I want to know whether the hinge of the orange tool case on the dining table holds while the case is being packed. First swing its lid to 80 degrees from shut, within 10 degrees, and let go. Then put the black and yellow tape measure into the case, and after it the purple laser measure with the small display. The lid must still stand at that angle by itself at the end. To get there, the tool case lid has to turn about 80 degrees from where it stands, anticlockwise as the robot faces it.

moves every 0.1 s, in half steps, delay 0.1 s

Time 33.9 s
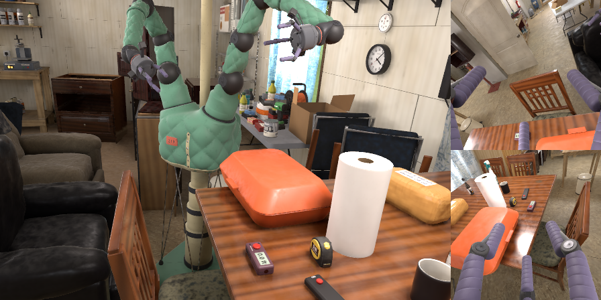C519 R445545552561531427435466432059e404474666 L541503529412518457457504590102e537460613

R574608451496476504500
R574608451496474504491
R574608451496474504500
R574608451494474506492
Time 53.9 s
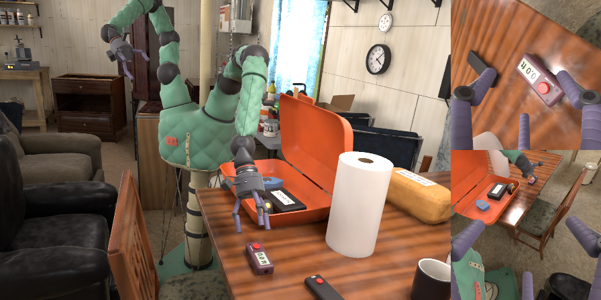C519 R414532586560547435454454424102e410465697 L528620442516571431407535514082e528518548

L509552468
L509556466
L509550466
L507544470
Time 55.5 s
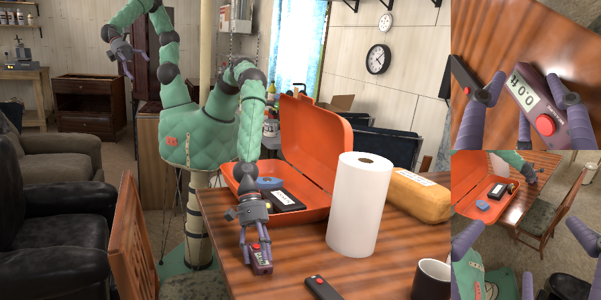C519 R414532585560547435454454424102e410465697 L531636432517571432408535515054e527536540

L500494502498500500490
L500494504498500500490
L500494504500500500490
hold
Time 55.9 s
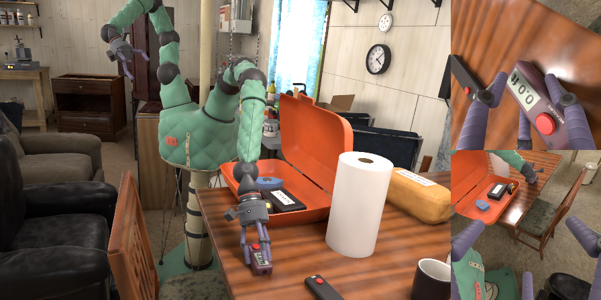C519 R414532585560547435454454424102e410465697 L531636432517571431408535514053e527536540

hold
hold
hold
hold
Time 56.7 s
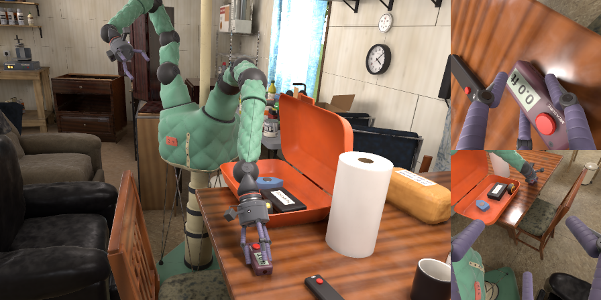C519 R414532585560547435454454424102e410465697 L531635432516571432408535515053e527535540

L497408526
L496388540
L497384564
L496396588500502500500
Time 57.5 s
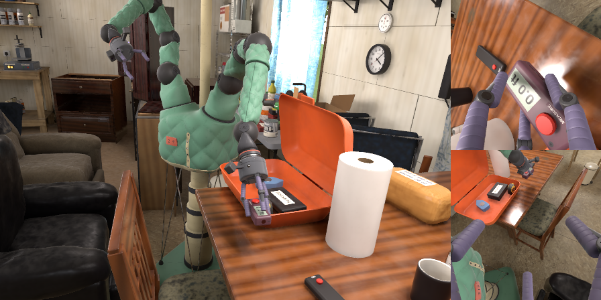C519 R414532586560547435454454424102e410465697 L530610456515570431408536516053e531505559

L500494646502504500500
L500496646502506500500
L500496646e510458589
L501496648500506500500e510462589
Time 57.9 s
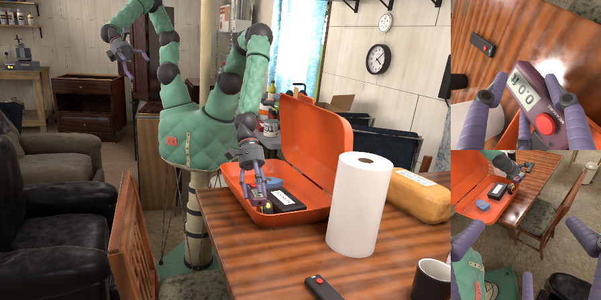C519 R414532585560547435454454424102e410465697 L530609479513571431408536519053e533497574

L501496648e508462588
L502496646500504500500e506466586
L502496646502504500500e504466586
L502496644502506500500e504466584
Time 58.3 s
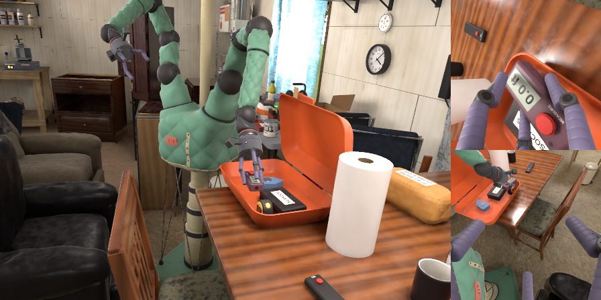C519 R414532586560547435454454424102e410465697 L530609500512570430409536521053e534492586

L502504636e501478576
L501518622502504500500e499490558
L502542590e503514516
L502564556e507538478
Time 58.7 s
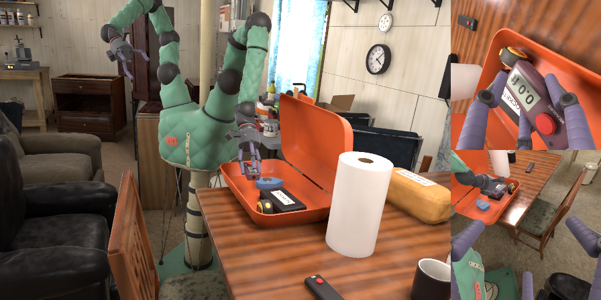C519 R414532586560547435454454424102e410465697 L530610521510571430410536523053e534488599

L501572526e508552458
L499566512
L500542506
hold
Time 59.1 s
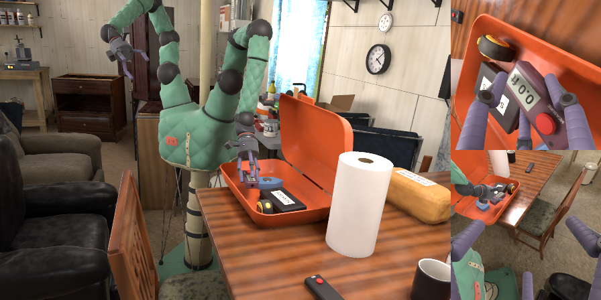C519 R414532585560547435454454424102e410465697 L530623525510571431410535524053e536496593

hold
hold
hold
hold
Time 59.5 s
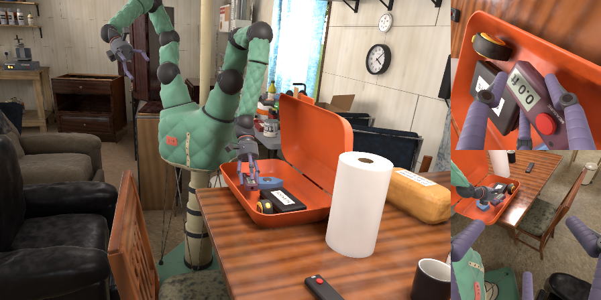C519 R414532586560547435454454424102e410465697 L530623526510571430410536524053e536497593

hold
L502510502
L502526502500502500500
L502538502
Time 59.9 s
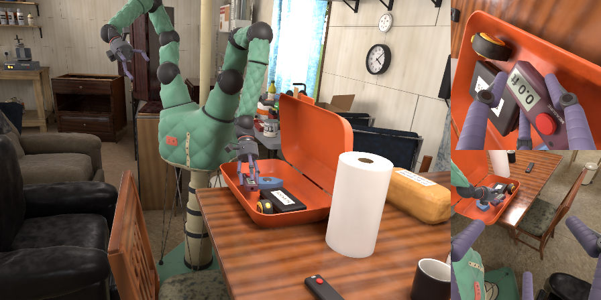C519 R414532586560547435454454424102e410465697 L530625526510571430410536524053e536498592

L502542500
L502540500
L504536502500500500514
L502524502
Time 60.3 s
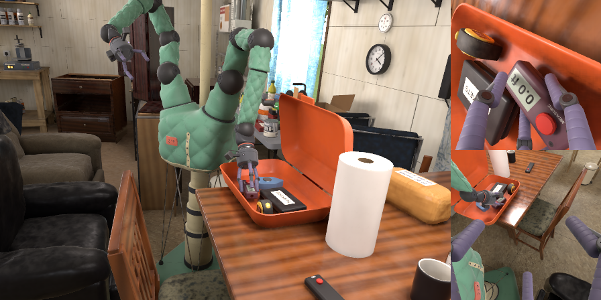C519 R414532586560547435454454424102e410465697 L530632525509571430410536524053e537505587

hold
hold
L500498504
hold
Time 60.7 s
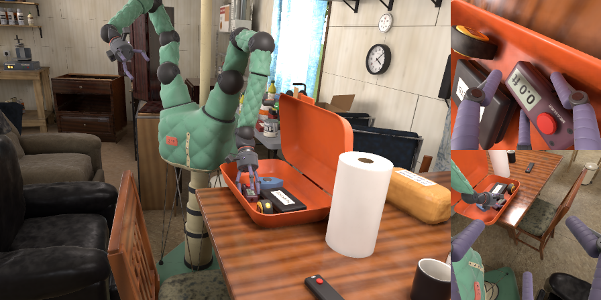C519 R414532586560547435454454424102e410465697 L530634525509571430410536524068e537506586

hold
hold
L500472506
L500444510
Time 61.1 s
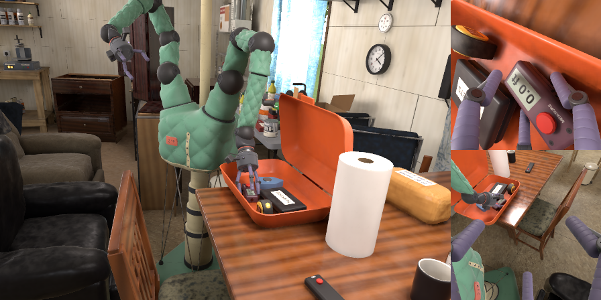C519 R414532585560547435454454424102e410465697 L530634525509571431410536525068e537506587

L497412514
L495394516498500500507
L484382509
L474378501496500500519
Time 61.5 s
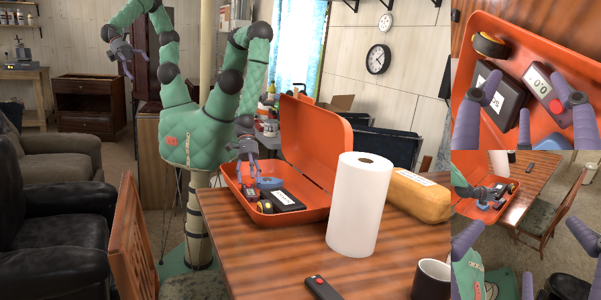C519 R414532586560547435454454424102e410465697 L530618527509571430410536524068e535493597

L457374486
L445376478494502500526
L437378471494502500500
L437386471492502500504
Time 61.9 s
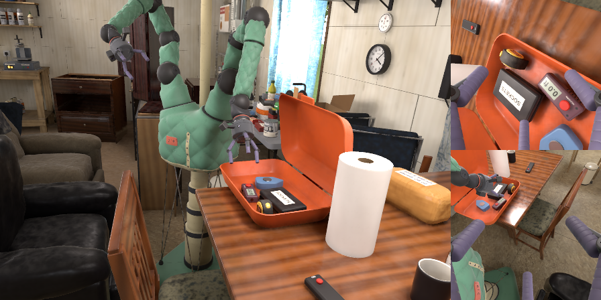C519 R414532586560547435454454424102e410465697 L522598524510569428410537523097e532480608

L447404476
L461424482496500502500
L476452489
hold
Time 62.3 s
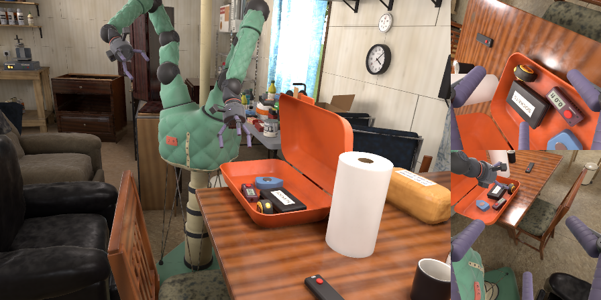C519 R414532586560547435454454424102e410465697 L514585521510567426410538522102e533474612

hold
hold
hold
hold
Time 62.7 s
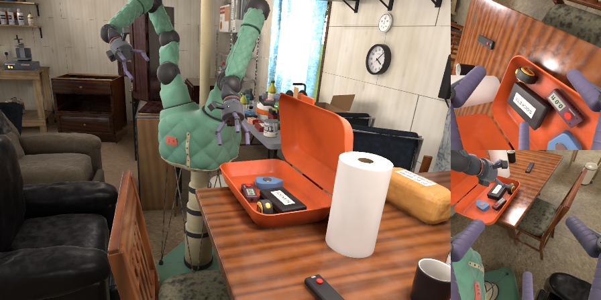C519 R414532586560547435454454424102e410465697 L514584520509567426410537523102e533474613

hold
hold
L502498500
hold
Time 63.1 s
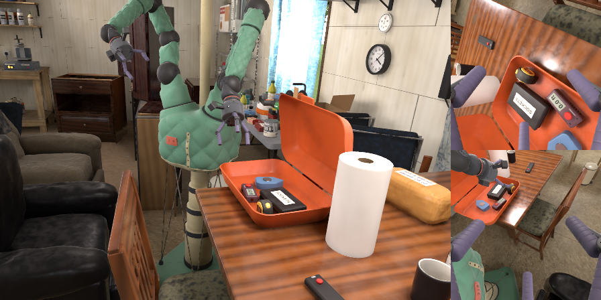C519 R414532586560547435454454424102e410465697 L514584520509567426410537523102e533474613

hold
hold
hold
hold
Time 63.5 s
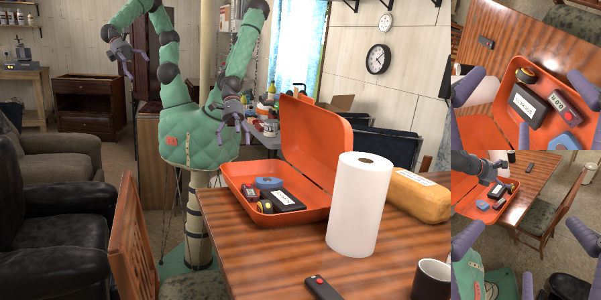C519 R414532586560547435454454424102e410465697 L514584520509567426410537523102e533474612

hold
hold
hold
hold
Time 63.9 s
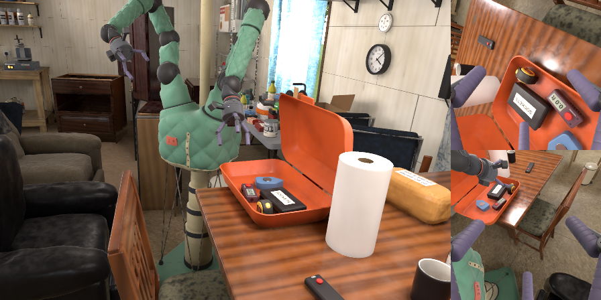C519 R414532586560547435454454424102e410465697 L514584520509567426410537523102e533474612

hold
hold
hold
hold
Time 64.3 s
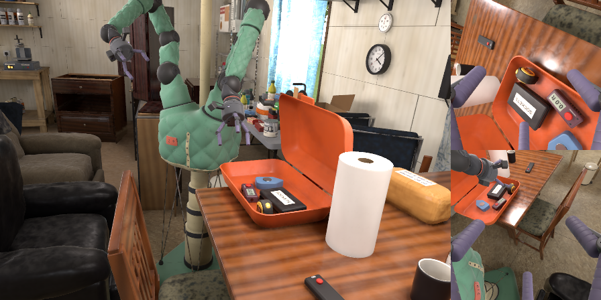C519 R414532586560547435454454424102e410465697 L514584520509567426410537523102e533474612

hold
hold
hold
hold
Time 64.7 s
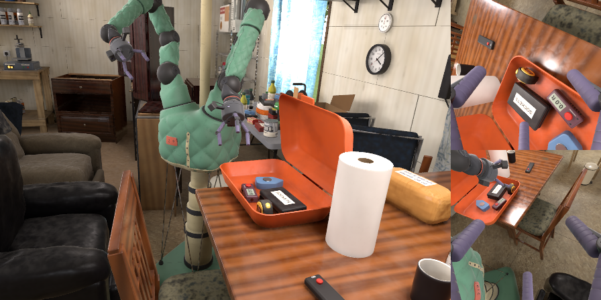C519 R414532586560547435454454424102e410465697 L514584520509567426410537523102e533474612

done
